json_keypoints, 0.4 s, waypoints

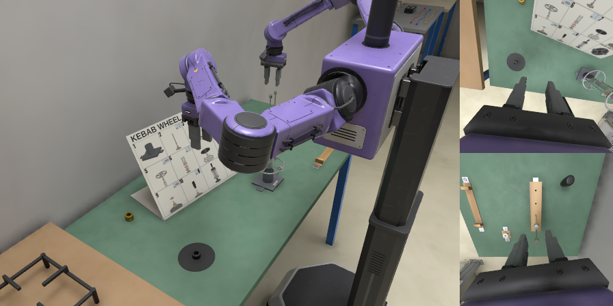R 507 -317 249, 0 0 -100, 98 19 0, 36. L 381 330 328, 0 1 -100, 0 -100 -1, 40. Base. Camera -180 1020 865, 47 -69 -55, -83 -56 0
{"right": {"points": [506.6, -316.9, 369.0, 479.4, -322.1, 248.9, 534.8, -311.5, 249.1]}, "left": {"points": [380.3, 329.1, 448.1, 381.0, 299.6, 328.0, 380.9, 359.8, 328.3]}, "base": [0.0, 0.0, 0.000]}

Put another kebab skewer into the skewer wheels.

{"right": {"points": [507.6, -312.8, 313.5, 480.6, -318.0, 193.3, 535.9, -307.4, 193.6]}, "left": {"points": [380.4, 329.0, 448.1, 381.1, 299.6, 327.9, 380.9, 359.8, 328.2]}}
